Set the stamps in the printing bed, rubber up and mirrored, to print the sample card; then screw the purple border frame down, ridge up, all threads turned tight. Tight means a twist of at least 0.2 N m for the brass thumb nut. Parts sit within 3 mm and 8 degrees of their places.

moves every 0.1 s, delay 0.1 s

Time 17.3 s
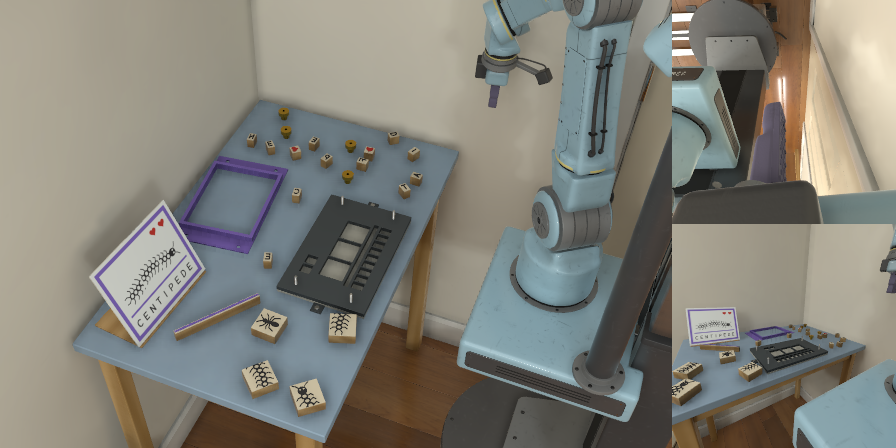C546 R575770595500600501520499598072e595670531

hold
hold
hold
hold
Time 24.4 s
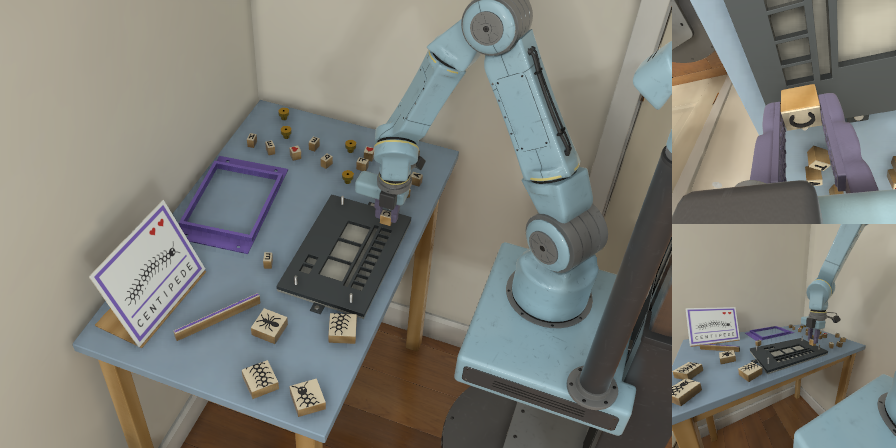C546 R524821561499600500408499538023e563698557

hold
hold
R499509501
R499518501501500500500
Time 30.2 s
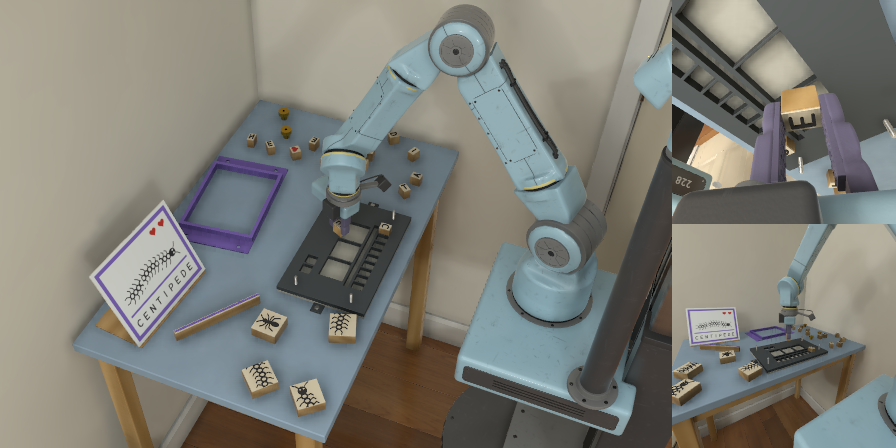C546 R502818551499600500429499571023e548702548

R552502515500470499500
R535508510499479500500
R521513506499489500500
R508510502500496500500
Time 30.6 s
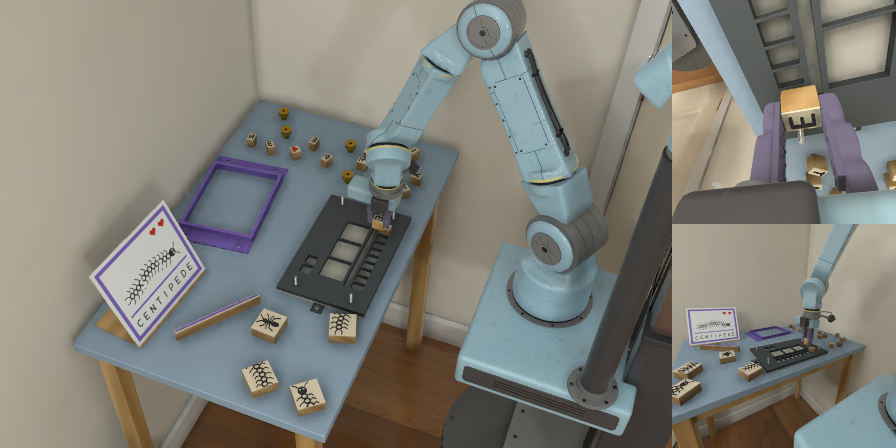C546 R521821556499600500408499540023e560698554

R502504500
hold
hold
R500507500500500499500
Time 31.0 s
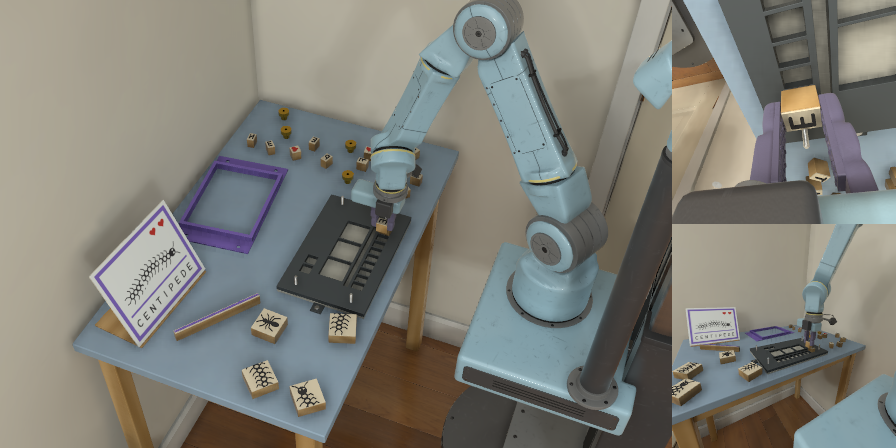C546 R522822557499600500408499538023e560699555

R500514499
R500515499
R501511500
R501510500
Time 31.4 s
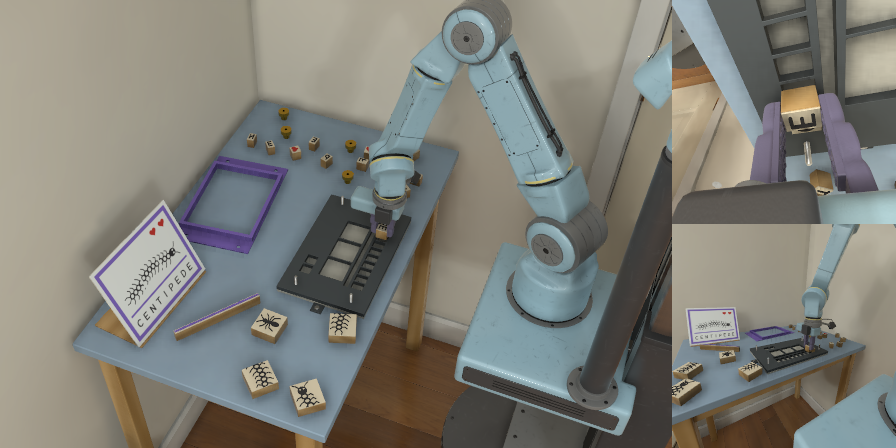C546 R522827556500600500408500538023e555701556

R500509500
R500509500
hold
hold
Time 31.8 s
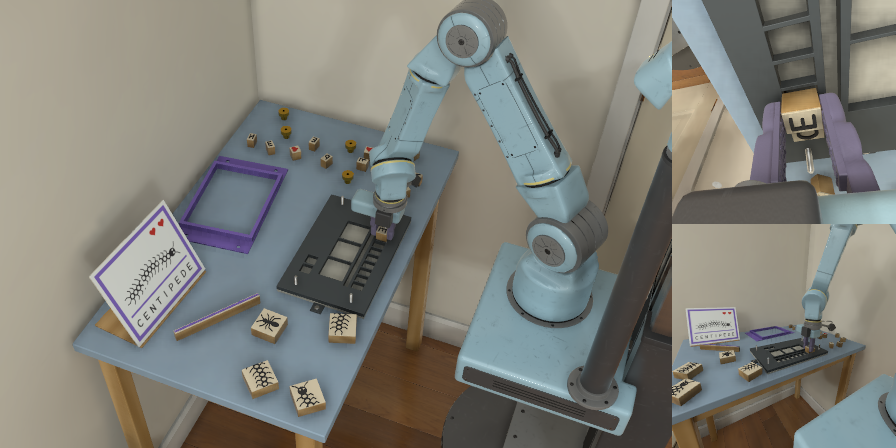C546 R522829556499600500408499538023e553702555

hold
R501502501
R501497501
R501494501500500500500
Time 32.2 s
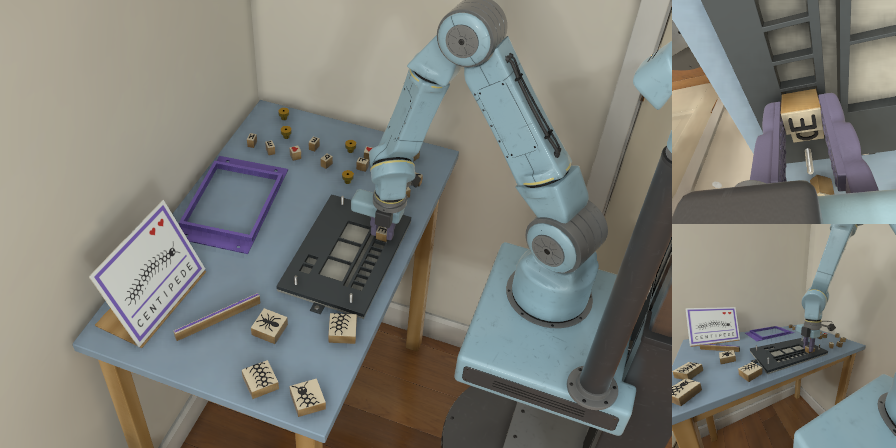C546 R522829556499600500408499538023e553702555

R500492501
R499494500
hold
hold
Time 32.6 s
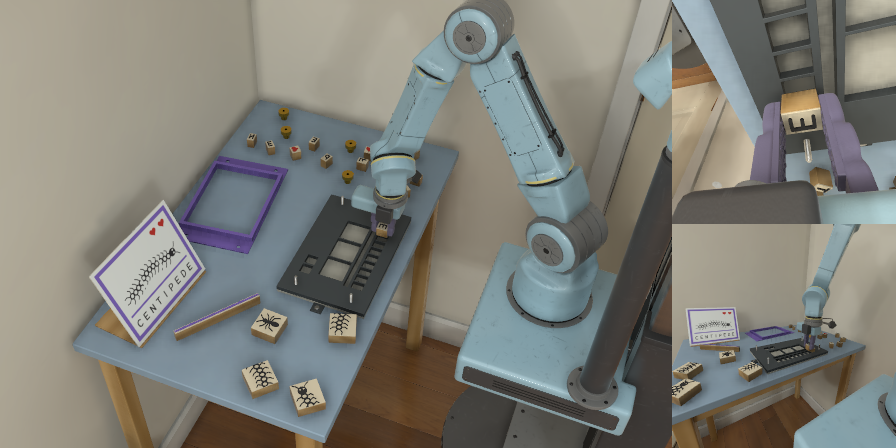C546 R522826556499600500408499538023e556701555

hold
R500504500497500501500
R499507499495500502500
R499508500496500502500
R500508499
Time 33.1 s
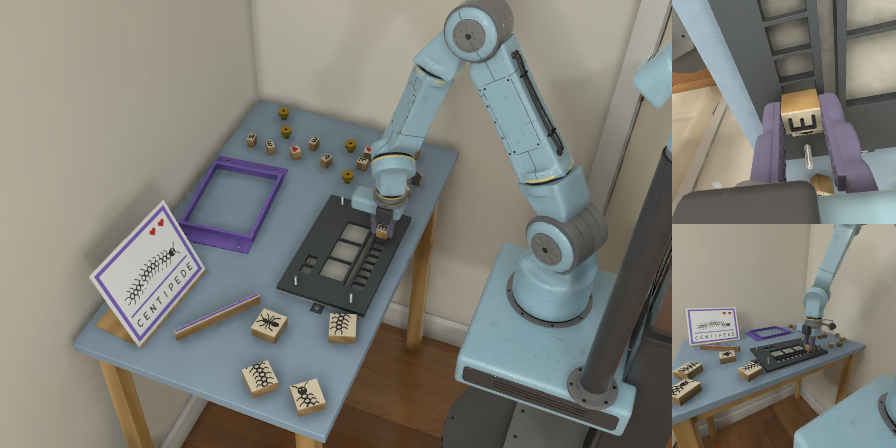C546 R522828556498600497408499538023e556702559

R501508500
R500507501
R500504500
hold
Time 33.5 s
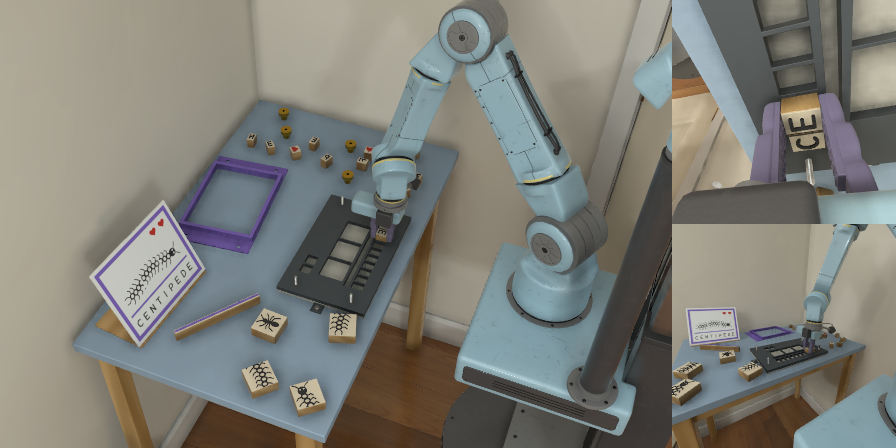C546 R522831556497600495408499538023e554704560

hold
R500501501500500499510
R500501501500500499505
hold
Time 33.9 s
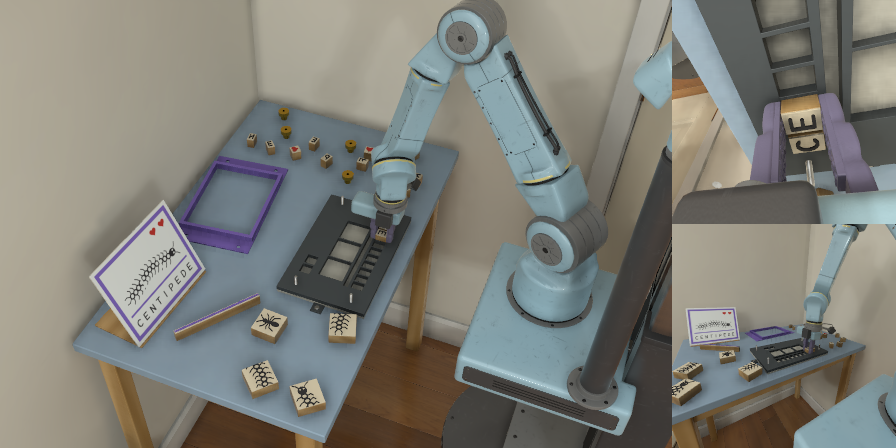C546 R522831556497600495408499538024e554705560

R500501500
R500494500
R501483499
R494476507500504501505
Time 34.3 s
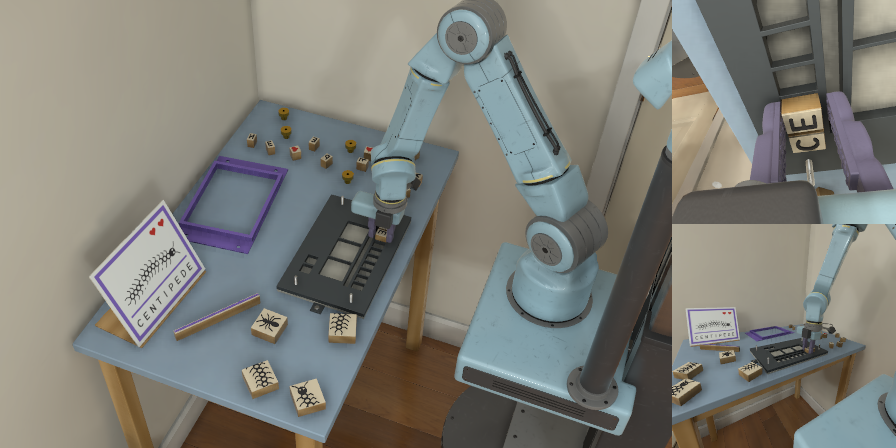C546 R522830556498600495408499538028e555704560

R481477520501510503500
R468485533501516504500
R459493541500521505500
R455500544500524506500
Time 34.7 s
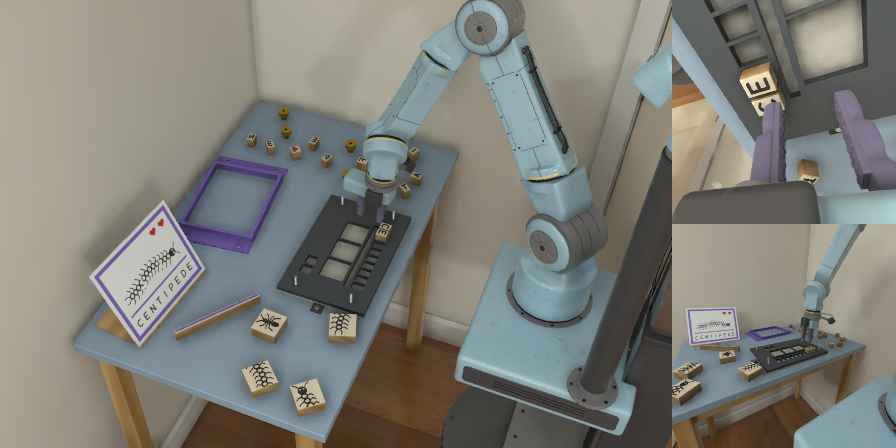C546 R514821564493600497414496550033e561701561

R454501546500524507500
R455501545500524507500
R454501547499524507500
R454501546498523508500
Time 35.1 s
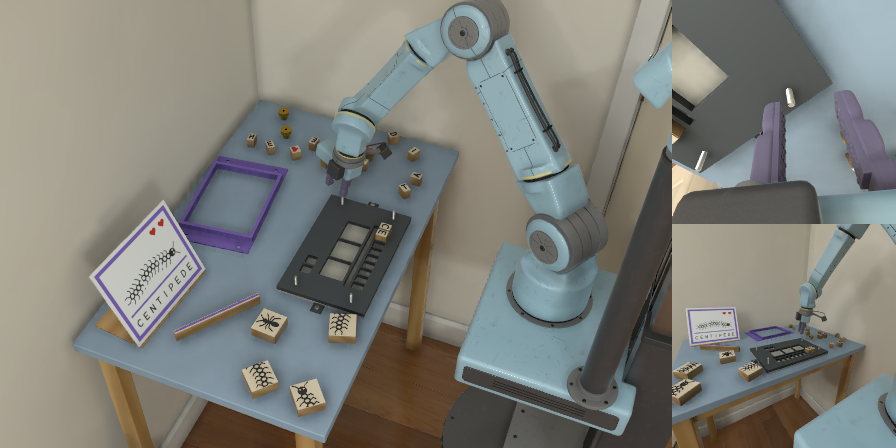C546 R495821583483599500438489577033e556709569

R455501545498523508500
R455501545497524508500
R453501546497523508500
R454501545497522508500
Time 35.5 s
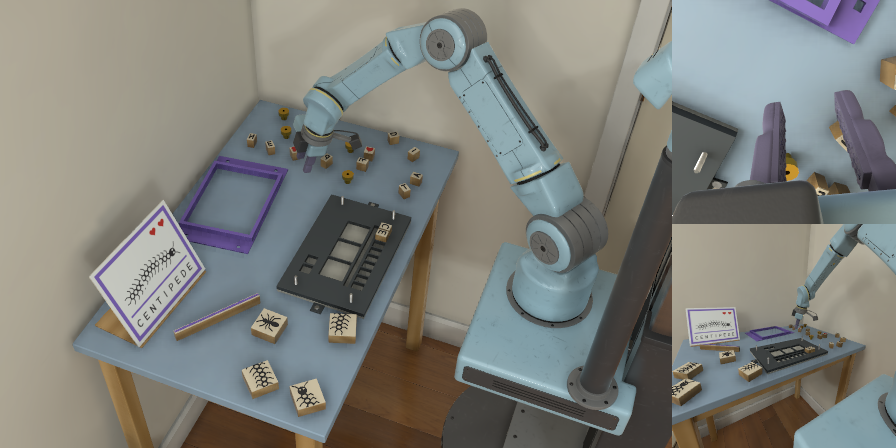C546 R475821603473596503470488595033e548721576

R454501545496522509500
R459501541495521508500
R464501536496518507500
R467502530497515507500
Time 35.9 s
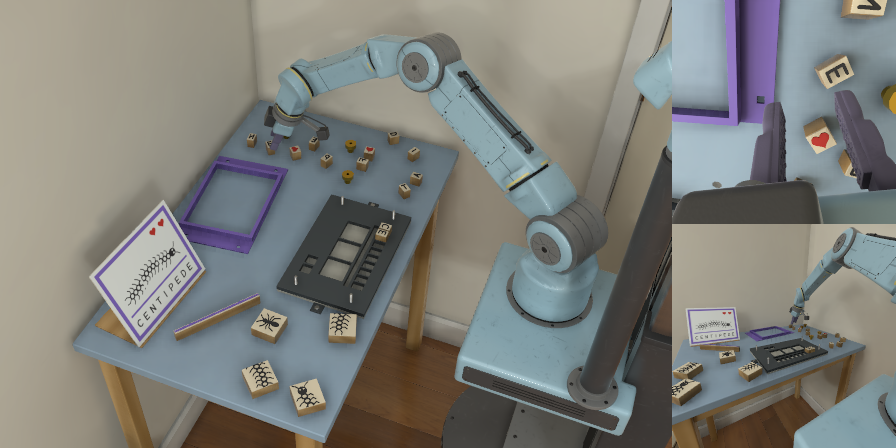C546 R457821623464593507503494600033e538738582

R474506524497512506500
R482511517498509504500
R491509509499505502500
hold
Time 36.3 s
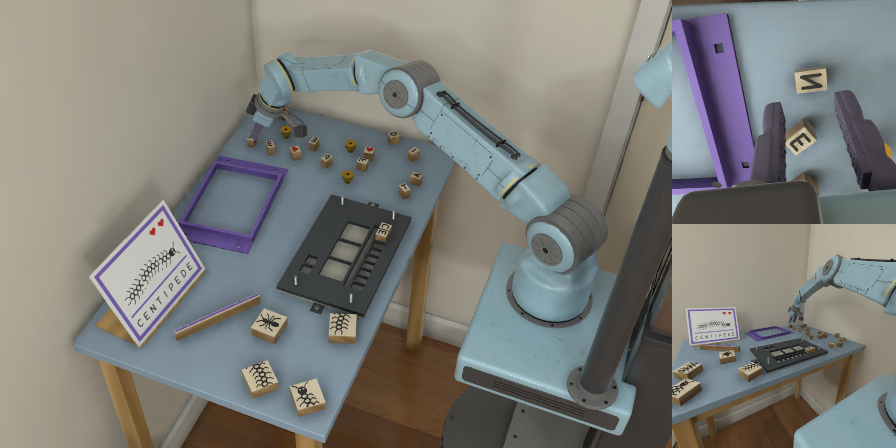C546 R446823633458590510522500598033e531755583

hold
hold
R496506503500501500500
R494513505500503500500
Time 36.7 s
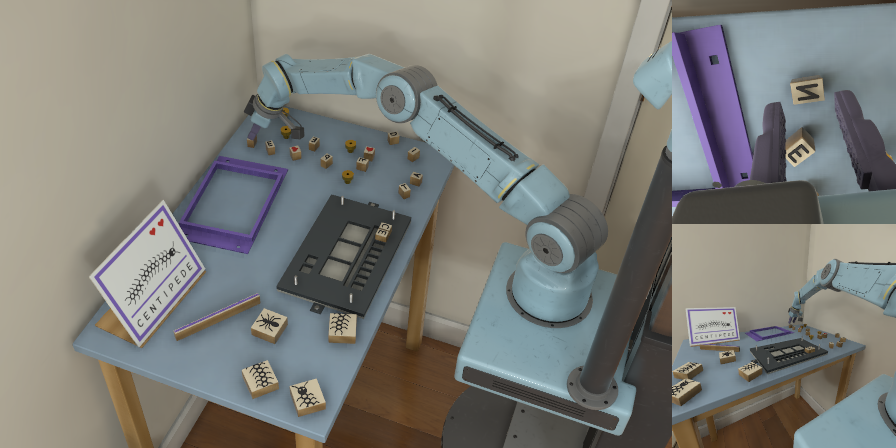C546 R445824634458590510523500597033e531756583

R495517504
R499514503500501500467
R501509502
hold
